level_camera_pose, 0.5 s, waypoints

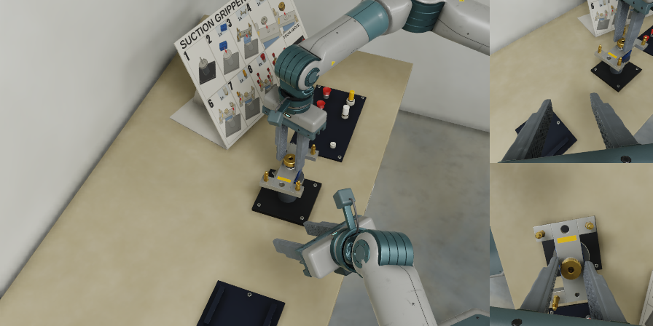R 106 1065 965, 0 100 0, -77 0 63, 38. L 97 969 689, -41 68 61, 83 0 56, 58. Base. Camera 2062, 0 75 67, 100 -1 0
R527766491500600500423500563038 L524742422459568561583500556058 B500500500

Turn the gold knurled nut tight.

R527766491500600500413500451037
